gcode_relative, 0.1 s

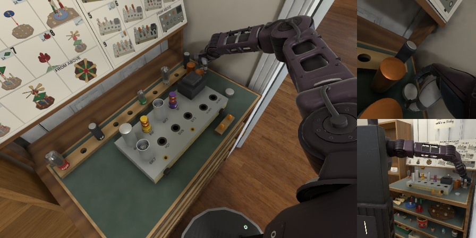R 349 -701 42, 0 1 -100, 46 -89 -1, 50, tips 13 8 104, 20 71 105, 5 70 105, -8 34 55, -18 33 50. Base. Camera 255 -15 614, 17 -54 -83, -96 -29 -1

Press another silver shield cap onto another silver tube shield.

G91 G1 X0.1 Y0.0 Z-4.0 A0.0 B0.3 C0.2 S50.6
